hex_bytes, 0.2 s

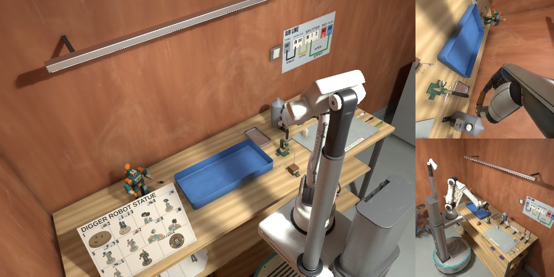R 293 1007 1236, -5 68 73, -100 1 -7, 25, tips 20 35 176, 21 98 178, 9 64 89, -14 61 80, -31 59 72. Base. Camera 1251, -8 65 75, 99 12 0

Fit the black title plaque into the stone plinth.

83BB2475672B802743ED2800800800800800800800800800800800800800800800800800800
